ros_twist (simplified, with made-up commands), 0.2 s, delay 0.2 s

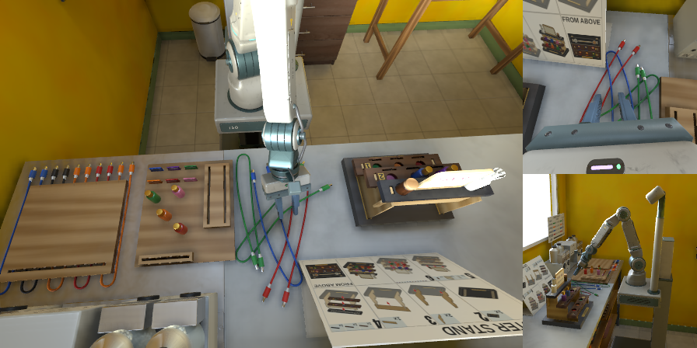R 520 85 135, 54 9 -84, 20 -98 2, 30. Base. Camera 669 1 740, -40 3 -92, 6 100 1

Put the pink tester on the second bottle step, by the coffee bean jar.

twist: {linear: {x: 0.038, y: -0.240, z: -0.002}, angular: {x: -0.04, y: 0.30, z: 0.09}}
gripper: {position: 0.030}
cmd_vel: {linear: {x: 0.000, y: 0.000}, angular: {z: 0.00}}
